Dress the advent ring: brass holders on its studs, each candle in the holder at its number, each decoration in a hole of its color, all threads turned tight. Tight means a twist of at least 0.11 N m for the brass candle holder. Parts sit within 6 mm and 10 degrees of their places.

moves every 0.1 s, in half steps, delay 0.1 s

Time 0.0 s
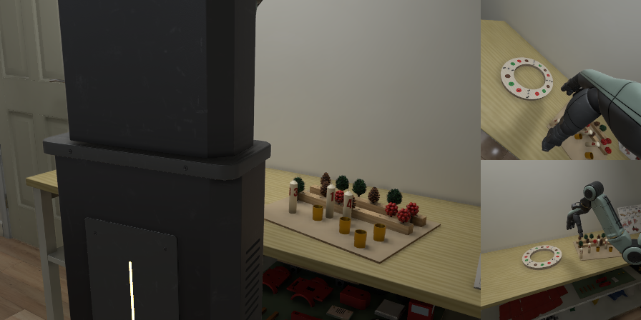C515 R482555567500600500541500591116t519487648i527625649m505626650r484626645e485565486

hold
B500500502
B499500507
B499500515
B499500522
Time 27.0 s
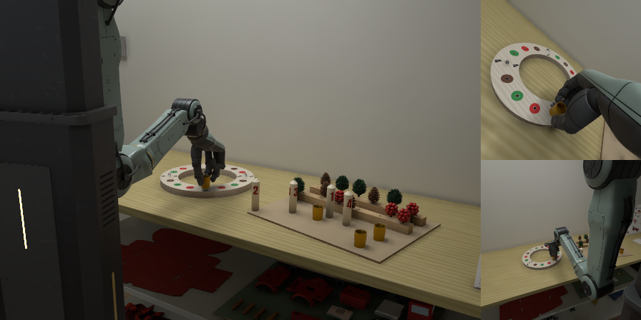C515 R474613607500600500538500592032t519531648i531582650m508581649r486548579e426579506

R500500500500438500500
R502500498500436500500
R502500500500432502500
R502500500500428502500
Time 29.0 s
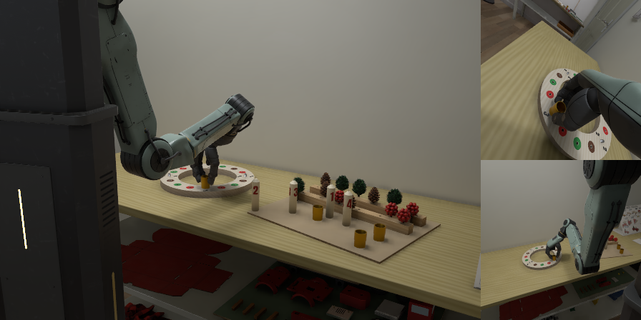C515 R474613607500600500440500580021t519537648i531577650m508576650r487548574e441576521

R498500500500574498500t502512497i499494498m500494498r500501497
R498500500500574498500t502514496i499494498m500493497r500501497
R498500500500574500500r500501497
R498500500502570498500r500501497
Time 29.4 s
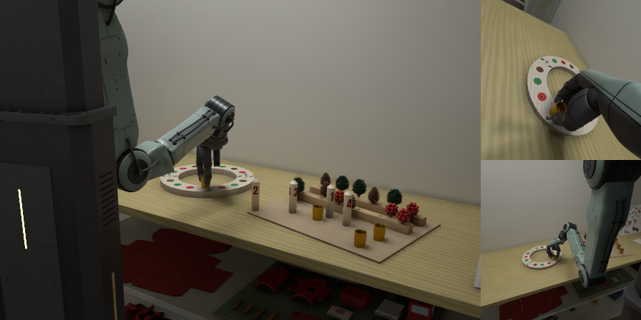C515 R474613607499600499492501600020t519537648i531577650m508575649r487549571e430578511

R498500502502564498500m499494498
R498500502500562498500
R498500502500562498500t503514496r500502499
R497500504500560498500
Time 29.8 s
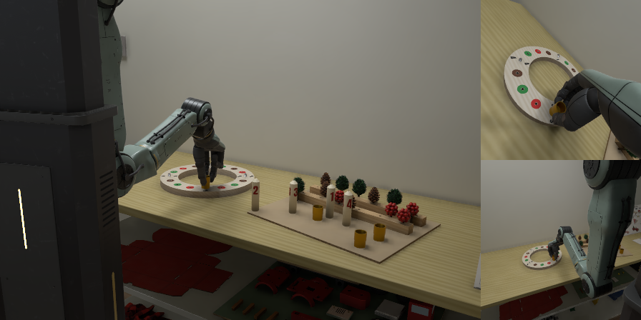C515 R474613607500600500540500591020t519537648i531577650m508575649r487550568e425579504

R500498502500560500500
R500500502500560500500
R499500504498562500500
R499498504498564500500
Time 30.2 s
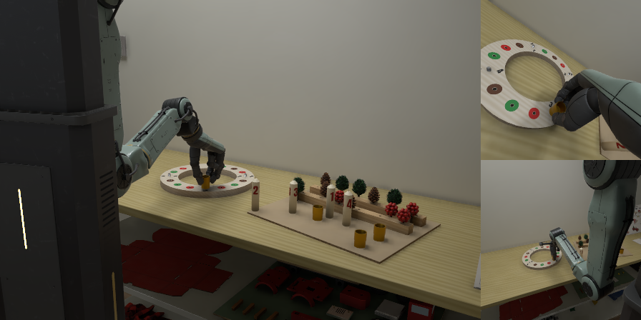C515 R473613607499600501577500564020t519537648i531577650m508575649r487552567e426579506

R501500504498570500500
R501500504498574500500
R499498504498574500500
R499498504498574500500
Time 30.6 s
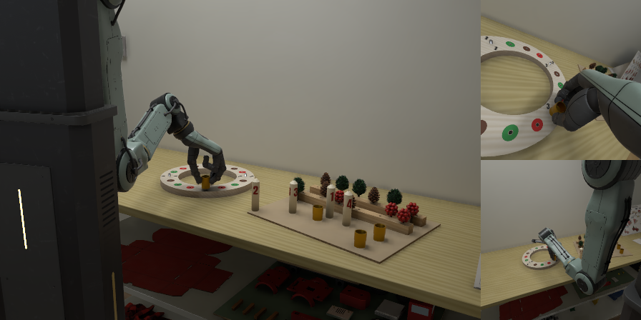C515 R473613607499600501599501516020t519537648i531577650m508575649r487552567e428577518

R502498502498560500500
R502498502498542500500t502511497i499495499m500496499
R500498502498524500500t501504499i500498499m500498499
Rt500499500i500501500m500500499
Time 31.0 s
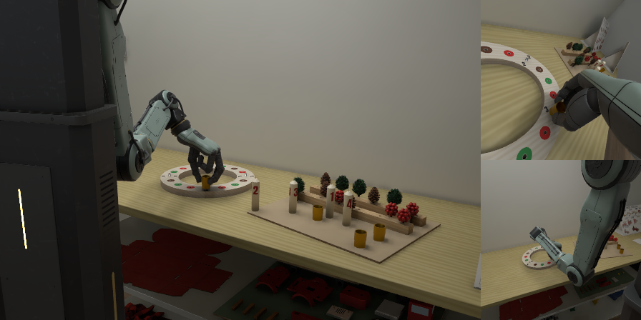C515 R473613607500600501597500477021t519536648i531577650m508575650r487552567e429576528

R500500500500492500500m500501500
R500500500500478500500i500501500
R500498500500460500500t500499500i500501500m500501500
R500500500500442500500t500498500i500503500m500503500
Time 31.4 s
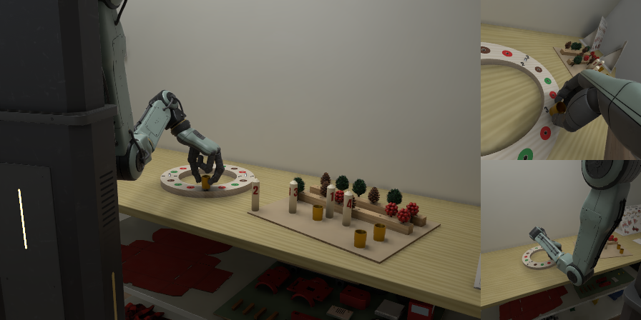C515 R473613608500600500599500487024t519535648i531578650m507576650r487552567e428577523

R500500500500432500500t500496500i500503500m500504500
R500500498500426500500t500497500i500502500m500503500
R500500498500426500500m500503500r500498505
R500500498502430500500r500499506
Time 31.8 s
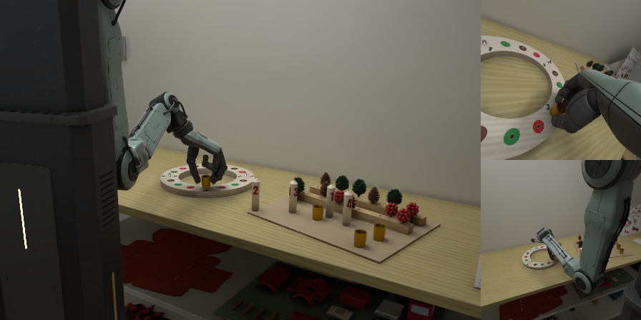C515 R474613607500600499590500544031t519531648i531581650m507581650r487551569e427578510

R500500498502434500500r500499506
R500500498502438500500m501500500r500499506
R500500500502440500500r500498505
R500500500502440500500r500498504
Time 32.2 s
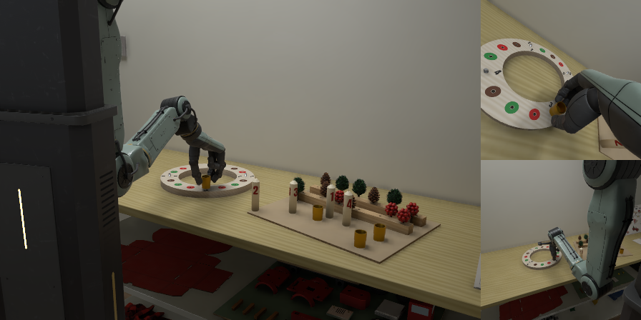C515 R474612607500600500563500577032t519531648i531581650m508582650r487550576e425579505

R500500498500440500500r500499503
R502500500500440500500
R502500500500440500500
R502502498500438500500
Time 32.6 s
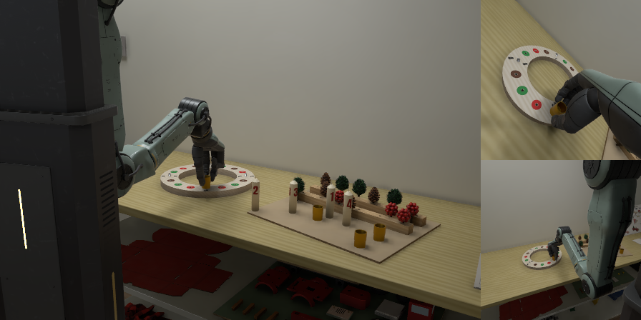C515 R474612607500600500522500598032t519531648i531581650m508582650r487548580e428578508

R502500500500434502500
R500500500500430502500
R502500500500426500500
R502500500500424500500m500499500
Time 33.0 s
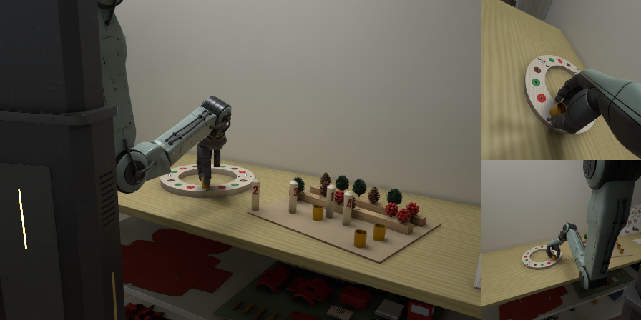C515 R474612607500600501471500596032t519531648i531581650m508582650r487548580e436577517

R502500500498422500500t501501500i499500500
R500500500498424502500t501505499i499498499m500498499r500500498
R500500500498438502500t500502500i500498500m500498500r499500500
R500500500498458500500t500503500i500497500m500496500r500500501
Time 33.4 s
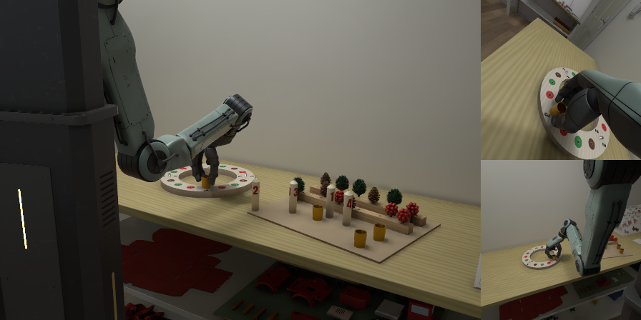C515 R474612607500600501424499565028t520533648i530580649m508580649r487548579e447573528

R498500500498478500500t500502501r500500501
Rt500503500i500496500m500496500
Rt500499500m500501500
Ri500496500
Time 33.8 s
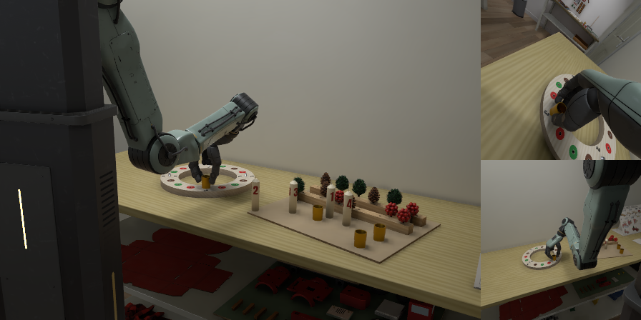C515 R474612607500600500415500553024t520535649i531577650m508577650r487548580e448572531

Rt500503499i500501500m500498499
R500500500500510500500t501509498i499498499m500495499r500500497
R500500500500526500500t501508499r500500496
R500500500500546500500
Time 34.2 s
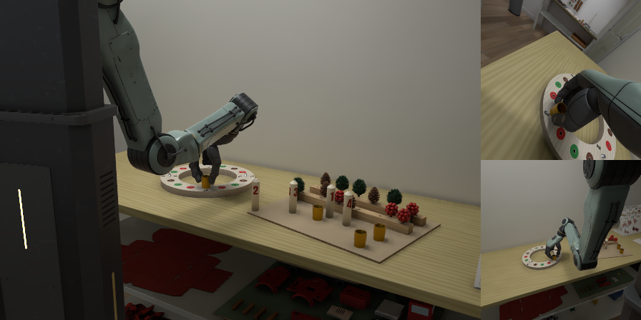C515 R474612607500600500421500561022t520535648i530576649m509577650r487548577e447573529

R500500498500564500500t500508498i500497499m499495498r500500496
R500500498500574500500t500510497i500496499
R498500500500576500500t501511497i499495499m499494498r500500497
R498500500500576498500t501512497i499494498m500493497r500501497
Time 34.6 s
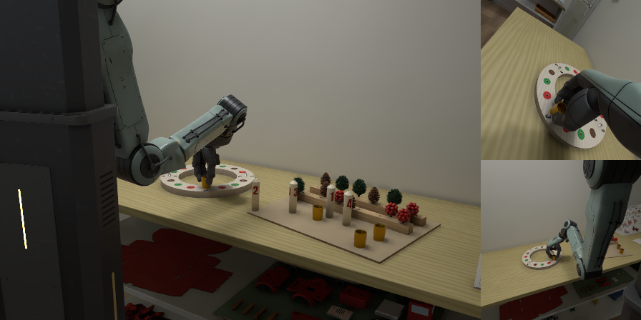C515 R474612607499600499462500593021t520537648i531576649m508577650r487548573e437577518

R500500500500574498500t501513496i499493498m500492497r500501497
R500500500500570498500r500501497
R500500500502568498500r500501497
R500500498502564498500
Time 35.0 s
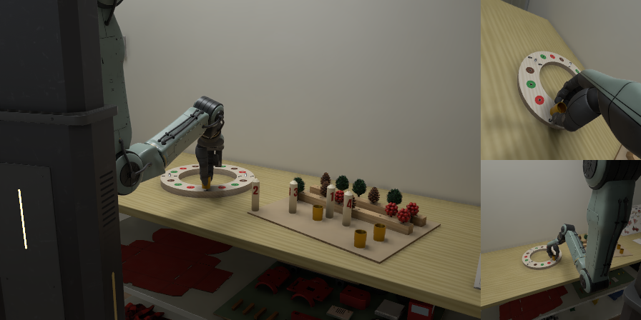C515 R474613607500600500516500599021t520537648i531576649m508577649r486550569e428578508

R500500498500562500500
R500500500500560500500r500502499
R498500500500560500500
R498500500500560500500
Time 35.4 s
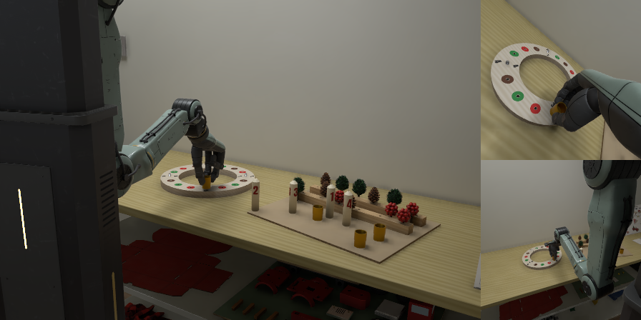C515 R474613607499600500558500581021t520537648i531576649m508577650r486552568e425579504

R500500500498560500500
R500500500498562500500
R500500500498566500500
R498500500500570500500
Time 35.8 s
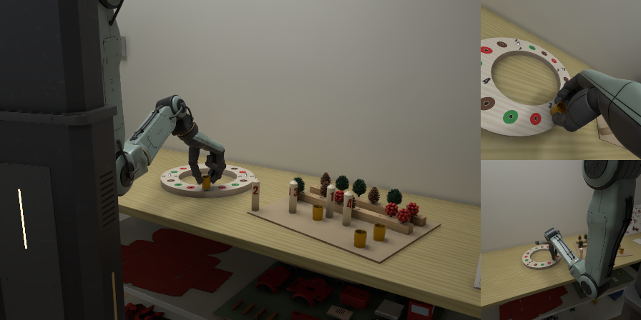C515 R474613607500600500592500539021t520537648i531576649m508577649r486552568e427578510

R498500502500574500500
R498500502498576500500
R500500502498570500500
R500498500498554502500
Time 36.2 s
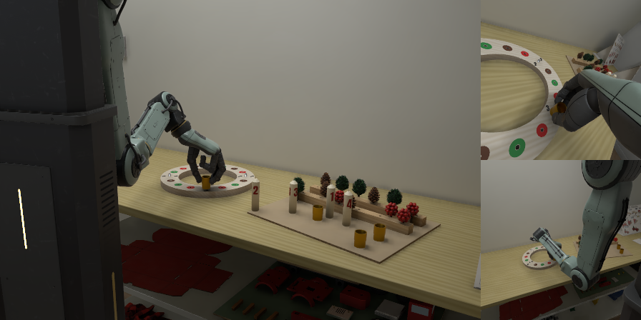C515 R473613608501600501600499491021t520537648i531576649m508577649r486552568e428577523

R500498500500534502500t500508498i499496499m500495498
R500500500500518500500t500502500i500499500m500499500
R498498500500504500500t500499500i500501500m500501500
R498500500500488502500
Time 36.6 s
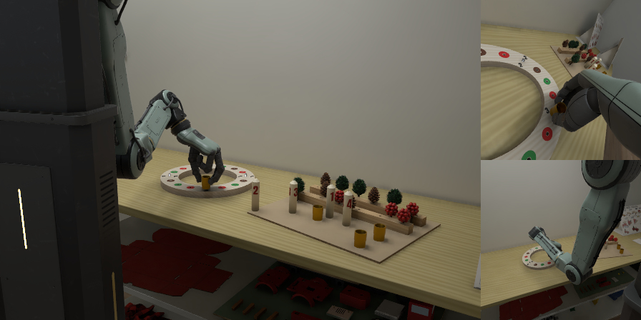C515 R473612608500600500597500475023t520536648i531577650m508578650r486552568e429575528

R500500500500472502500i500501500m500501500
R500500500500454500500t500499500
R500500498500438500500t500497500i500502500m500502500
R500500498500428500500m500502500
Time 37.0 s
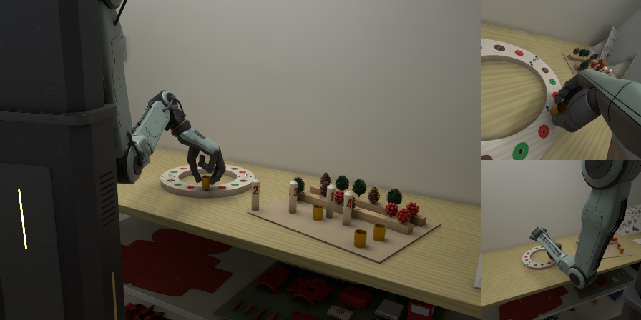C515 R473613607499600499600501508026t520534648i531578650m508580650r486552568e428577519

R500500498502426500500r500500501
R500500498502428500500t500499500i500501500m500501500r500498505
R500498498502430498500t500499500i500501500r500499506
R502498500502436498500t500498501r500499506
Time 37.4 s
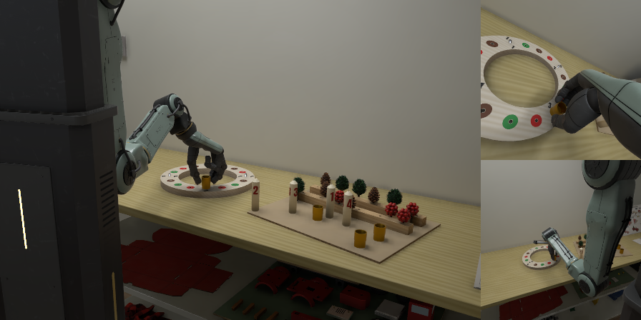C515 R473613607500600499581501559030t520532648i531580650m508581650r487551572e426578507

R502500500502438500500r500499506
R500502500502440500500i500501500r500498505
R500500500502442500500r500498504
R502498498502442500500
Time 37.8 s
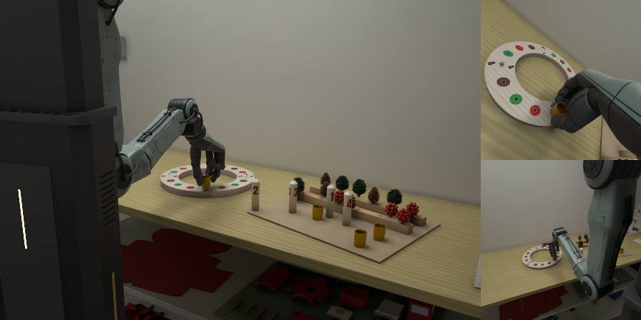C515 R473613607500600500546500589032t519530649i531581650m508581650r487549579e426579505

R502500498500440500500
R502500500500438500500
R502500500500436502500
R502500500500432502500
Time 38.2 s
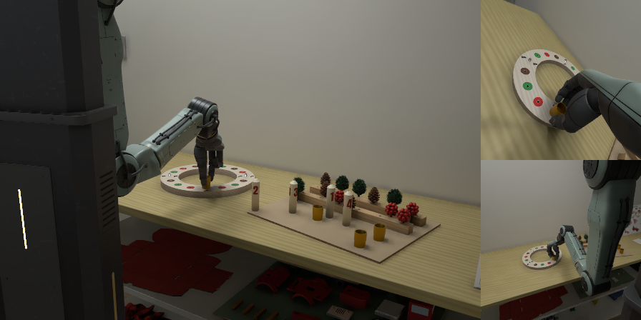C515 R474612607500600500501500600032t519530649i531582650m508581650r487548579e430578510

R500500500500428500500
R500500500500424500500
R500500500498422500500t500503500i500499500m500498500
R502500500498422502500t500504499i499500500
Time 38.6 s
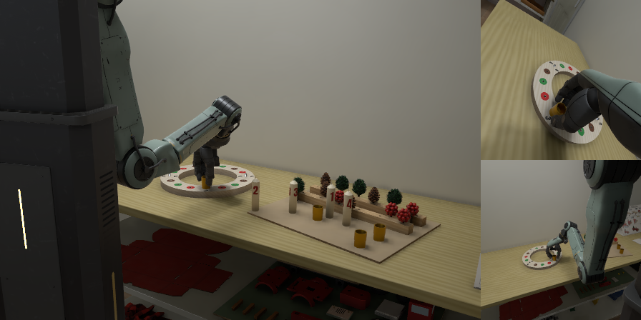C515 R474612607501600501447500585031t520531649i531581650m508581650r487548579e440576521

R502500500498428502500t500508498i499498500m500497499r500500498
R500500500498444500500t500503500i500498500m500497500r500500501
R498500500498464500500t500498500i500496500m500495500r500500501
R498500502498482502500i500496500
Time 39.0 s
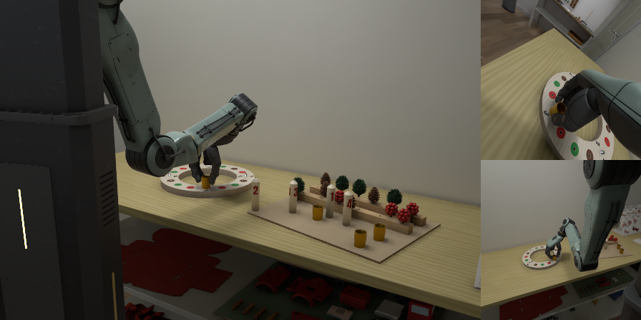C515 R474612607500600501417500555025t520534649i531579650m508577650r487548580e448572530

Ri500496500m500500499
Ri500496500m500501500
Ri500496500
R500500498500504500500t500503500i500499500m500498500r500500499
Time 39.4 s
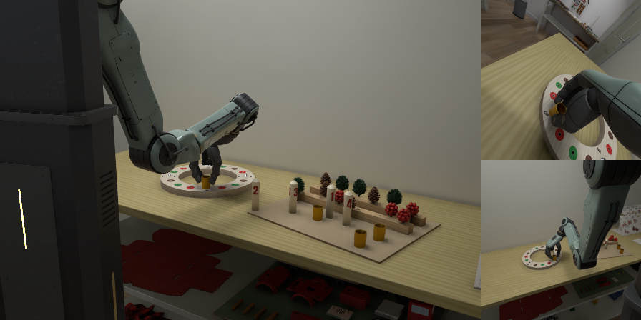C515 R474612607499600500415499553025t520532648i531575650m508577650r487548580e448572531

R502500498500516498500t500507499i500498499m500496499r500500496
R502500498500532498500
R500500500500552500500t501506499i499496499m500496499r500500496
R500500500500568500500t501507498m500495498r500500497
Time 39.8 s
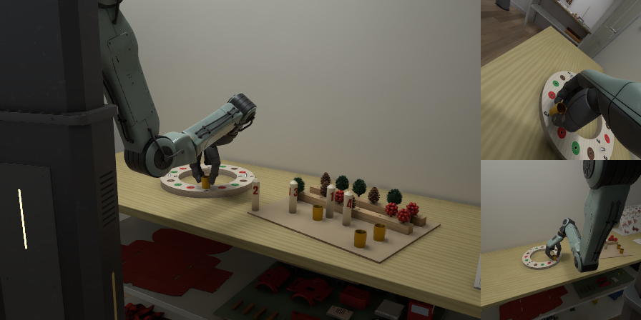C515 R474613607500600500430500571022t519535648i531576650m508576650r487548576e444574526

R498500498500574500500t501509498i499495498r500500497
R498500498500576500500t501510498i499494498m499494498r500501497
R498500500500576498500t502511497m499493497r500501497
R498500500500574498500t502512497i499493498r500501497
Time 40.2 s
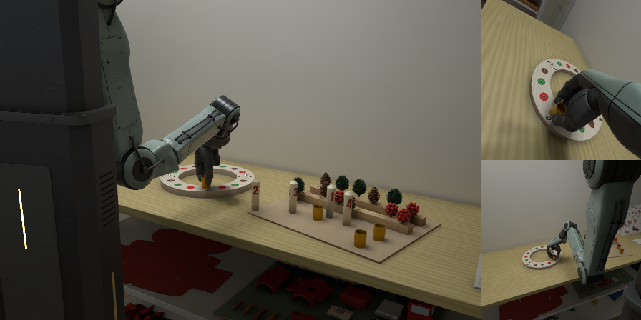C515 R474613607499600499480501598021t519535648i531575650m508575650r487549572e433578514

R498500500500570498500t502514496i499492498m500492497r500501497
R498500500500566498500r500501497
R498500500500562498500t502513497r500501498
R498500500500560500500
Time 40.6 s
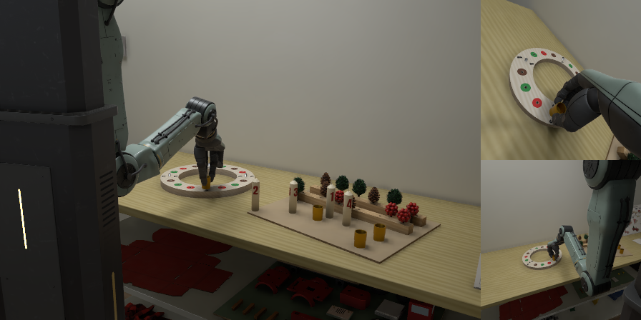C515 R474613607500600500531500595021t519535648i531575650m508575649r487550568e427579506

R496500499500560500500
R496500499500560498500
R498500500500560498500
R498500502498560500500
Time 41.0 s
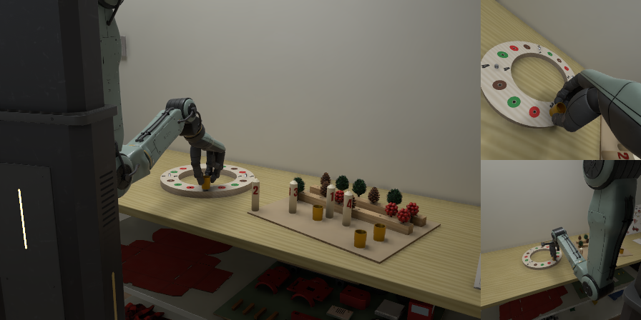C515 R474613607500600501570500572021t519535648i531575650m508575650r487551568e425579505

R498500502498562500500
R498500502498566500500
R498500502498572500500
R498500502498574500500
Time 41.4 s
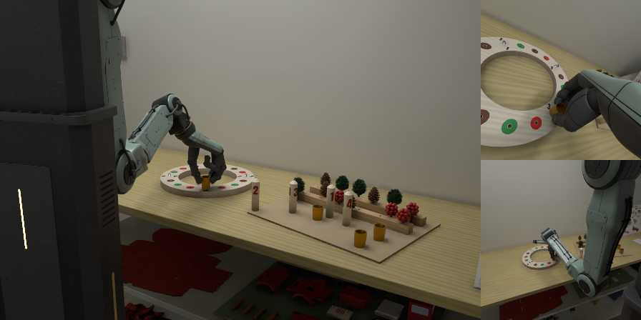C515 R474613607500600501596500529021t519535648i531575650m508575650r487551568e427578513

R498500502498576500500
R498500502498566502500
R498500502498548502500
R498500502498530500500t501507499i499496499m500496499
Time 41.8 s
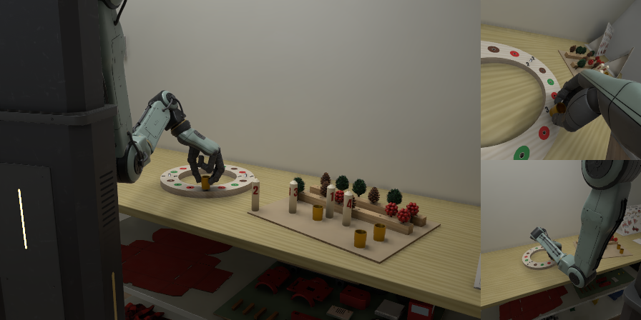C515 R474613607500600501598500481021t519535648i531575650m508575650r487551568e429576526

R498500502498516500500t501500500i500499500m500499500
R498500502498500502500t500499500i500501500m500501500
R500500502498484502500
R500500500500466502500t500499500i500501500m500501500
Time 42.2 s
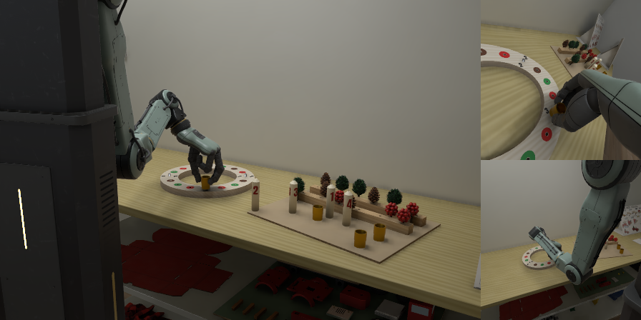C515 R473613608500600500599500483024t519534649i531576650m508577650r487551568e429576527

R500500500500448500500i500501500m500501500
R500500498500434500500t500496500i500504500m500504500
R498500498500426500500t500496500m500504499
R500500498502426500500t500498500i500503500r500499502
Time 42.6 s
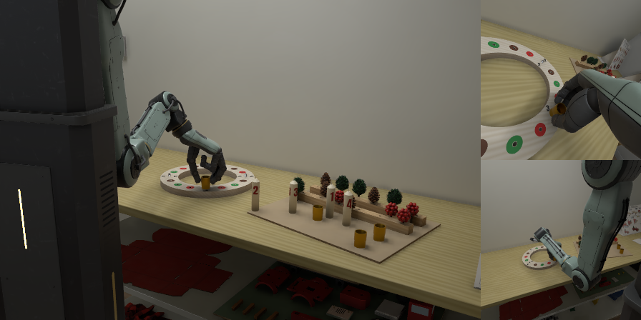C515 R473612607500600499597500526031t519530649i531579650m508580650r487551568e427578515

R500500498502428500500i500502500m500501500r500499506
R500500498502432500500r500499506
R500502498502436500500r500499507
R500500498502440500500r500499506
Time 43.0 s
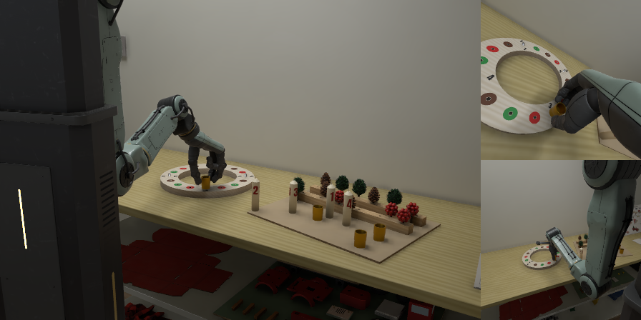C515 R473612607500600500571500571033t519530649i531581650m508581650r487549575e426579506

R500500498500440500500
R502500500500440500500
R502500500502442500500r500500501
R502500500502440500500
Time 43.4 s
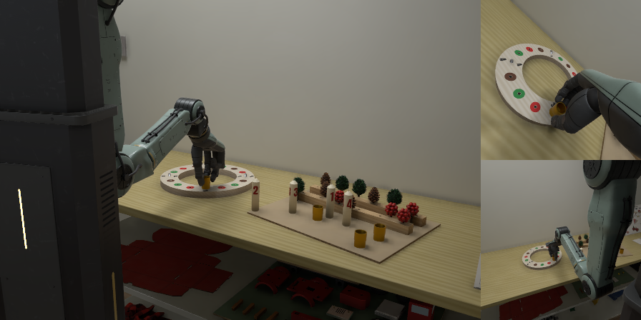C515 R474612607500600500533500594033t519530649i531581650m508581650r487548579e426579506

R500500500500438500500
R500502500500436500500
R502502500500432500500
R502500500500426502500
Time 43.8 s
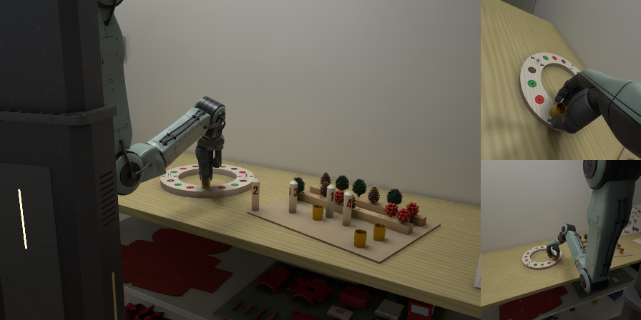C515 R474613607501600501484499599033t519530649i531581650m508581650r487548579e432578513

R502500500498424502500
R502500500498422500500t501503500i499498500m500498500
R500500500498422500500t501504499
R500500500498432502500t500501500i500499500m500499500
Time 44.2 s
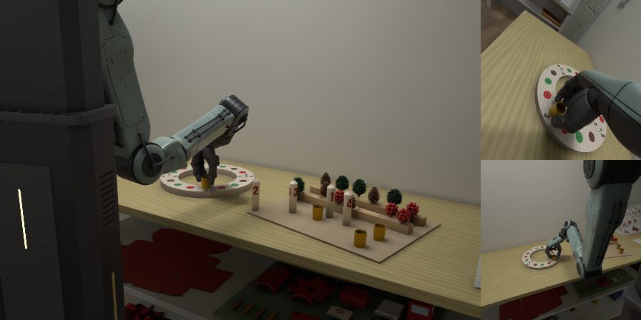C515 R474613607501600501432500573029t519532648i530580650m508580650r487548579e443575525

R500500500498450502500t500503500i500496500m500497500
R500500500498470500500i500495500m500495500
R500498500500486500500t500504500i500495500m500495500
Rt500499500i500500499m500495500
